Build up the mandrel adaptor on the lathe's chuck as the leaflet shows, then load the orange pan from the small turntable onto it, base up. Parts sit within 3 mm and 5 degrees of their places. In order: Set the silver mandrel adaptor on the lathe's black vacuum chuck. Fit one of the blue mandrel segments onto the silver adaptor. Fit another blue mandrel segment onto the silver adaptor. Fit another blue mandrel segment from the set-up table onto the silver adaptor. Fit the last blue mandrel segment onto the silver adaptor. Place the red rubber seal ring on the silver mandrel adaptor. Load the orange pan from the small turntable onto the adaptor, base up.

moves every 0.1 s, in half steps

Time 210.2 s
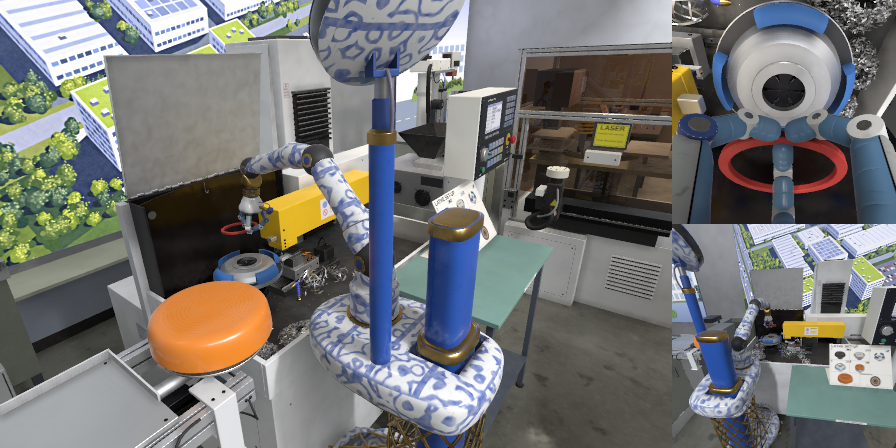C521 R414643605488599508410493456008t500488631i508505631m487506631e482565550

R501518498
R504536498
R506550497
R508564495
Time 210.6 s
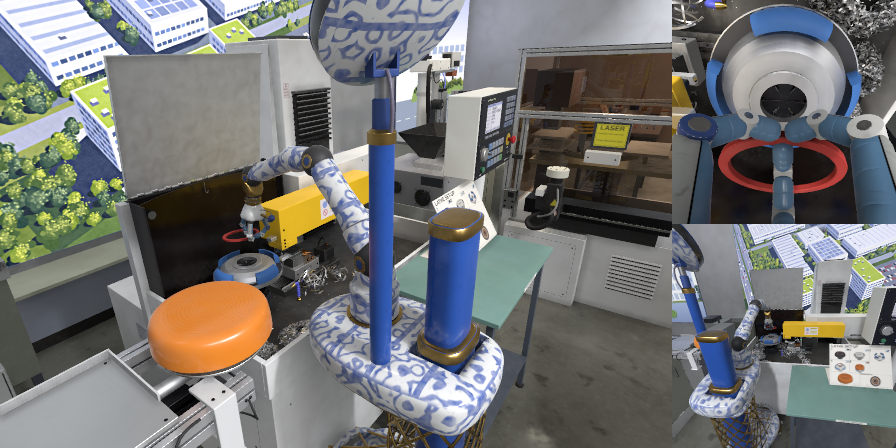C521 R414652604488599508410493456008t500488631i508505631m487506631e482566550

R509572493
R507574492
R507568492
R505558496
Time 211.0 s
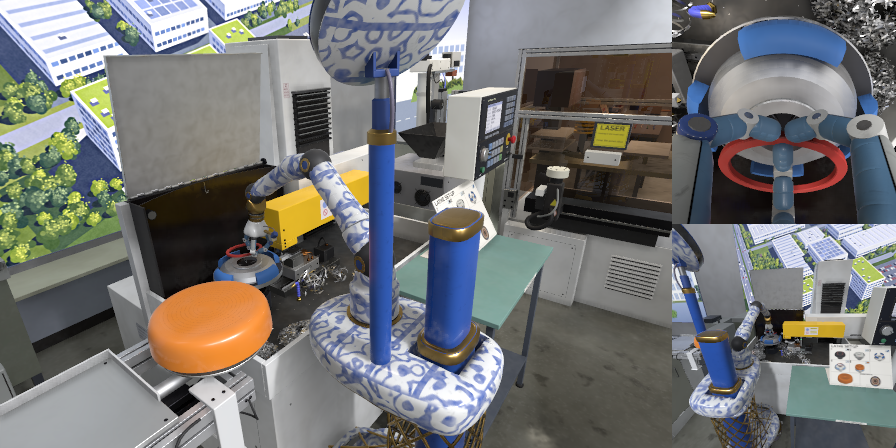C521 R416668603489599508410493456008t500488631i508505631m487506631e480569553

R504550498
R504538498
R503526499
R500514500
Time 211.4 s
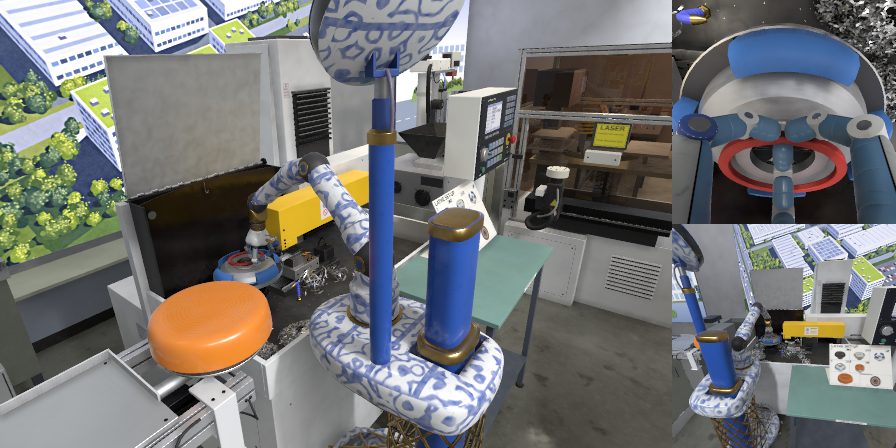C521 R416675603488599508410493456008t500488631i508505631m487506631e479572555

R500508500
R500504500
hold
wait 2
R501500498i494503498m514491487
